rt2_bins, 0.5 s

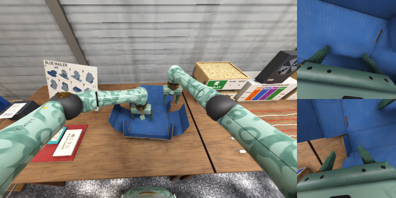R 604 -148 69, -12 -1 -99, 5 100 -1, 70. L 509 43 15, 0 0 -100, 7 100 0, 103. Base. Head 0 46. Camera 147 0 568, 70 0 -72, 0 -100 0

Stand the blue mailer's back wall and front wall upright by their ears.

0 128 136 125 128 128 128 255 128 128 128 128 128 128 14 128 128 128 128 128
